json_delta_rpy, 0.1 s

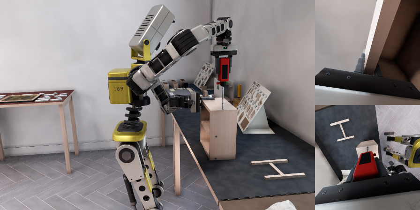R 437 -146 1247, 1 1 -100, -99 -14 -1, 42. L 419 59 1052, 100 8 0, 0 0 -100, 16. Base. Camera 192 -1452 1432, -5 97 -25, 100 4 -3

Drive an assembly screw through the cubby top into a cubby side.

{"right": {"position": {"x": 0.0, "y": 0.1, "z": -1.5}, "grip": 0.29}, "left": {"grip": 0.00}}
